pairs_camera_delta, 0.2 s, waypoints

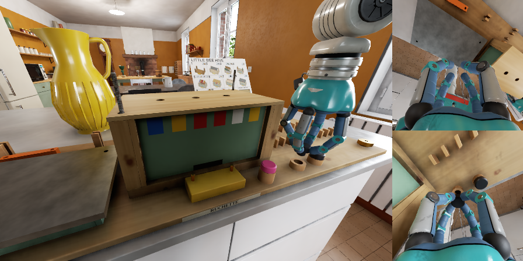R 216 29 284, 0 91 42, 57 35 -75, 18, tips 0 -15 122, 16 0 122, 0 17 122, -16 0 123. L -257 -119 139, -1 91 42, -7 -42 91, 22, tips 0 18 123, 18 0 123, 0 -18 123, -18 0 123. Base. Head -17 24. Camera 208, 0 -91 -41

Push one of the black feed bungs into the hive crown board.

R: position x=+0 y=-48 z=-22 grip=-15 thumb thumb_x=+0 thumb_y=+24 thumb_z=-16 index index_x=-34 index_y=+0 index_z=-26 middle middle_x=+0 middle_y=-36 middle_z=-27 ring ring_x=+36 ring_y=+0 ring_z=-28 | L: position x=+0 y=+0 z=+0 thumb thumb_x=+0 thumb_y=+0 thumb_z=+0 index index_x=+0 index_y=+0 index_z=+0 middle middle_x=+0 middle_y=+0 middle_z=+0 ring ring_x=-1 ring_y=+0 ring_z=+1 | base forward=+0 left=+0 turn_left=+0.0 | head pan=+0.1 tilt=+0.0
